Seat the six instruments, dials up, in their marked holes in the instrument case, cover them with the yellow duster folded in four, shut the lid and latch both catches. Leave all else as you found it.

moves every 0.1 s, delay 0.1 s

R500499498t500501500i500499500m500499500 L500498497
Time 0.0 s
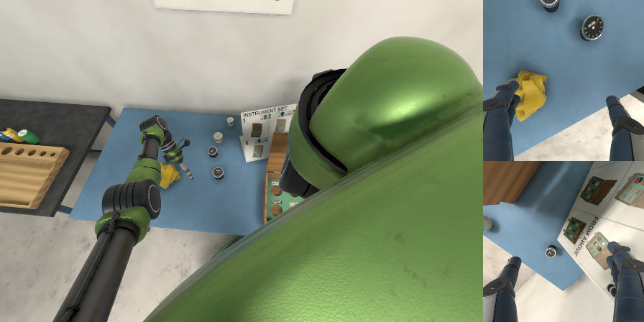C563 R600691399500600500431500572126t500425646i512574647m488574647e557637331 L434700346500600500569500428126t500575645i512426647m488426647e440615278 E457562

R497494502503500499500t500509500i500491500m500491500
R493487508508499499500t500512500i500488500m500488500
R487478516514499498500t500511500i500489500m500489500 L500499497
R482471523519499497500t500510499i500490499m500490499
R475467526523500497500t500504500i500498500m500498500
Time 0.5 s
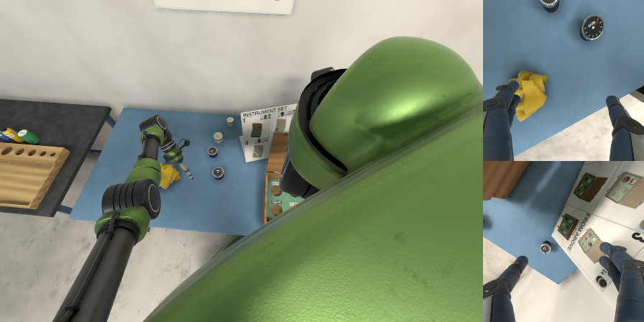C563 R597685404502599512430492571105t500438646i512560647m488560647e554640328 L434700346500600500569500428126t500575645i512426647m488426647e439614278 E457562

R470465526525500497500t500514501i500490501m500490501
R462466523526501499500t500502500i500499500m500499500
R456467520526503500500t500511501i500491501m500491501
R447470515525505502500t500497499i500502499m500502499
R439473511525506503500t500497499i500501499m500501499
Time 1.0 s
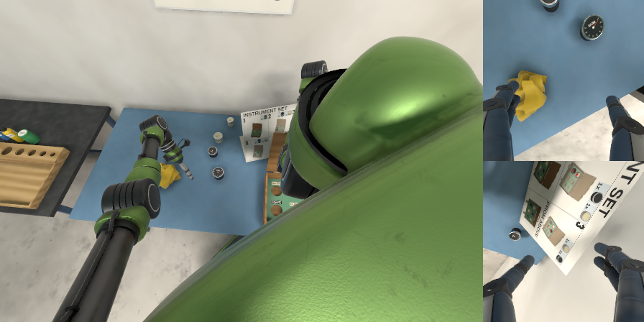C563 R581672415505588546432469566087t500449646i512553648m488553648e547645321 L434700346500600500569500428126t500575645i512426647m488426647e439614279 E457562

R433478505523508505500i500503499m500503499
R430482500521509507500
R428488494518510509500
R428493490515511510500t500499500
R428498487513511511500
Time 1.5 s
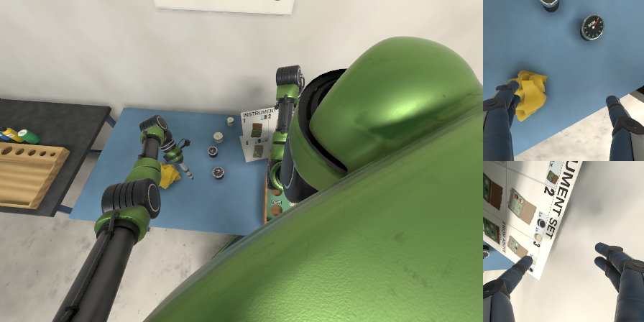C563 R553665416506572569445445562095t500444645i512555647m488555647e538651310 L435700346500600500569500428126t500575645i512426647m488426647e440614279 E457562

R428502485511512512500
R429506483509512513500
R429510481507513514500
R430514479505513515500
R431517479504514516500
